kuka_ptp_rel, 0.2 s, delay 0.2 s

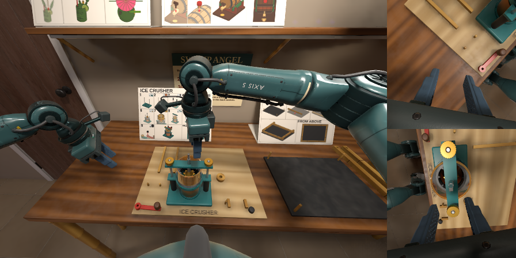R joints 100 15 -86 97 -80 95 -16, 406 1 260, 0 0 -100, 99 15 0, 43. L joints 73 76 -72 116 -85 75 -22, 422 288 184, 17 -30 -94, -87 -49 0, 41. Torso joints 408. Base. Camera 116 2 550, 80 2 -61, 2 -100 0

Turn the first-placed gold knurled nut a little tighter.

R: PTP_REL {A1 0.52, A2 -2.23, A3 -0.96, A4 -2.13, A5 0.40, A6 -0.81, A7 -8.09}
L: PTP_REL {A1 -0.07, A2 -0.03, A3 -0.06, A4 0.02, A5 -0.10, A6 -0.09, A7 0.04}
SET_torso({t1 0.8})
